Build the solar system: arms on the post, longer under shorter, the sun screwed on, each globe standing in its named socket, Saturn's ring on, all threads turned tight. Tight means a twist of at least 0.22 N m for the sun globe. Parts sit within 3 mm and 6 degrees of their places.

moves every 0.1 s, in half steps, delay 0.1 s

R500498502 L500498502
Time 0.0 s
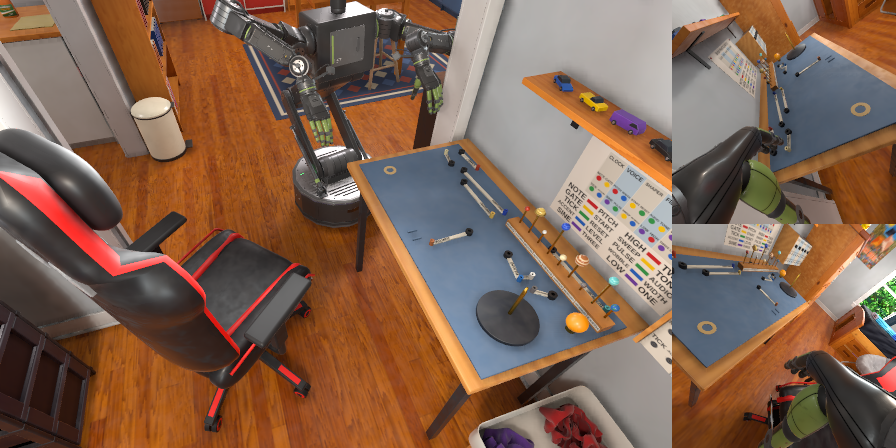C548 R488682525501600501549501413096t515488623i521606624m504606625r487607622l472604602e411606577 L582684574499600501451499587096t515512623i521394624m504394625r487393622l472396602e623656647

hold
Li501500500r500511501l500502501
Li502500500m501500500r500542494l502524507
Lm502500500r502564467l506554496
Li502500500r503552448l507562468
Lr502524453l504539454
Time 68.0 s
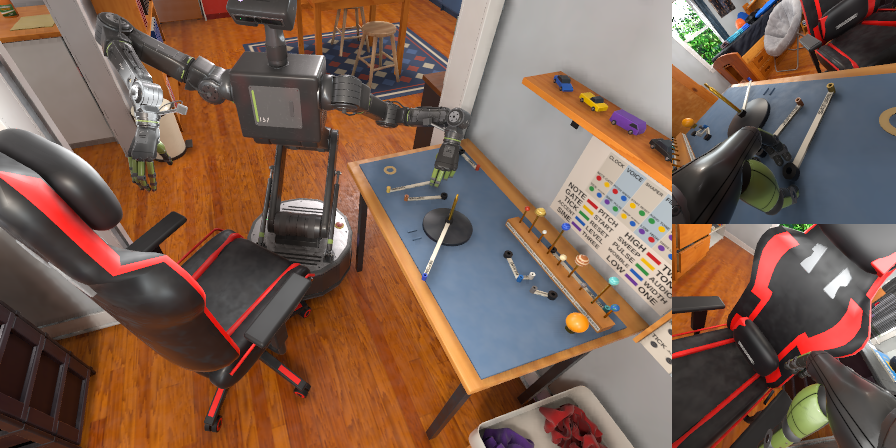C548 R371674459501600500487500401096t515488623i521606624m504606625r487607622l472604602e330606543 L590720507493600502531500595034t515477625i524429626m507428625r490459563l479461559e551695572

L503452505500490498500r500500502l500500501
L511452515500480500500
L517462524500470502500r500501501
L522472532500464500500r500501501
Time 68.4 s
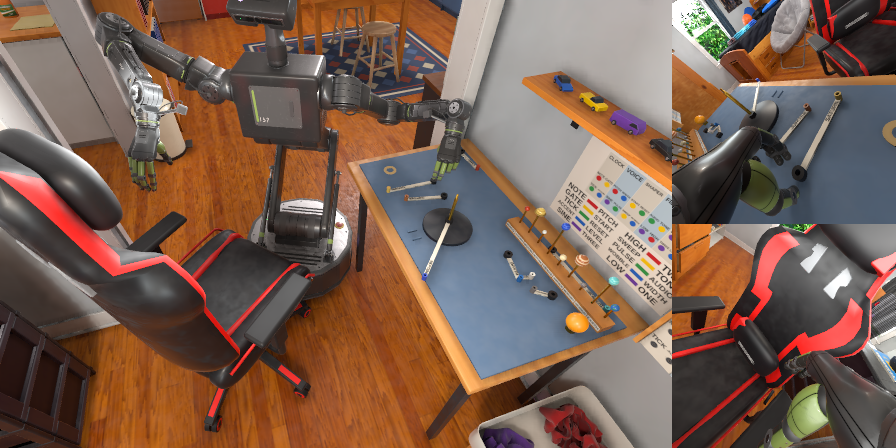C548 R371674459501600500487500401096t515488623i521606624m504606625r487607622l472604602e330606543 L592711509494600501520500598036t515478624i524428626m507427626r490459565l479461560e551692575

L525476534502462500500
L527482537500462500500
L527486537500464500500
L527490537500464500500
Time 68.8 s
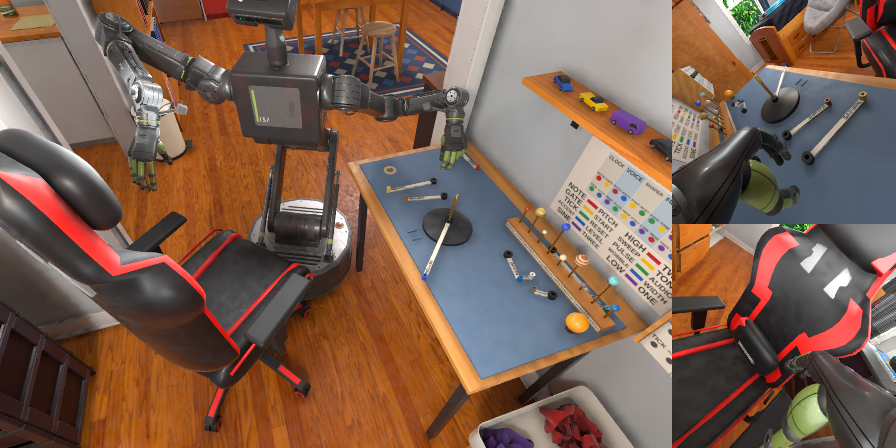C548 R371674459501600500487500401096t515488623i521606624m504606625r487607622l472604602e330606543 L598707517493600499491500600036t515478624i524428626m507427626r490460566l479461560e547691579

L527492537500464498500
L527496537502464498500
L527498535500462500500
L525504534500462500500e482518498
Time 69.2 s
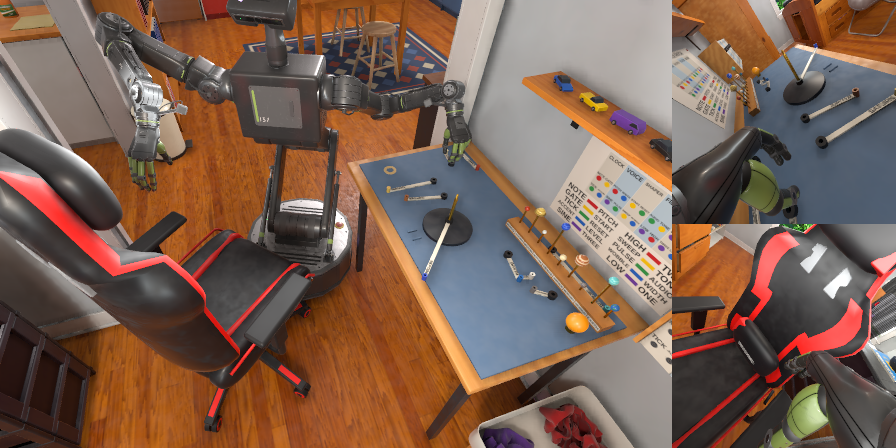C548 R371674459501600500487500401096t515488623i521606624m504606625r487607622l472604602e330606543 L604705525494600498464500593036t515478624i524428626m507427626r490460566l479461560e543691582

L524512532500464500500e483532484
L519520525500468500500e481530485
L514530520502474500500e477522491
L506542510502486498500
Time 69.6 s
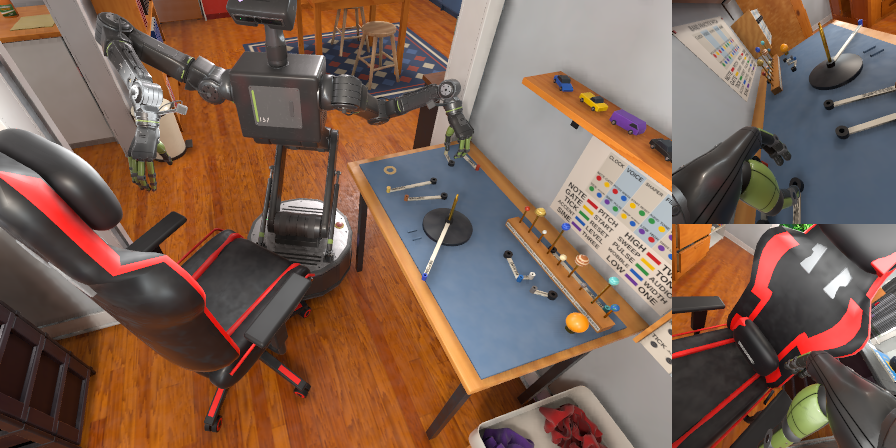C548 R371674459501600500487500401096t515488623i521606624m504606625r487607622l472604602e330606543 L609709532494600496441500581036t515478624i524428626m507427626r490460566l479461560e539697579

L502542500
L500524498
L498506498500500500500
hold
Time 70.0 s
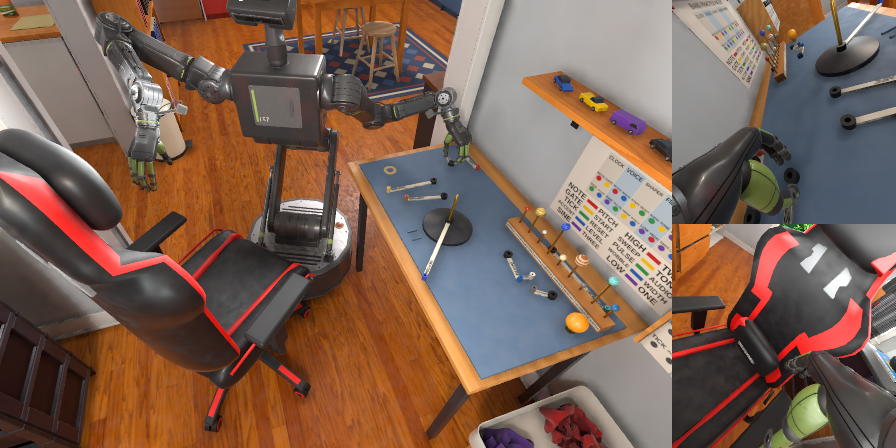C548 R371674459501600500487500401096t515488623i521606624m504606625r487607622l472604602e330606543 L609716533495600496438500578036t515478624i524428626m507427626r490460566l479461560e536700578

hold
L504514501t500498500i500502500m500502500
L506528501t500494499i500504499m500504499r500500499l500500499
L504520501t500495500i500506500m500506500r499500500l501500500
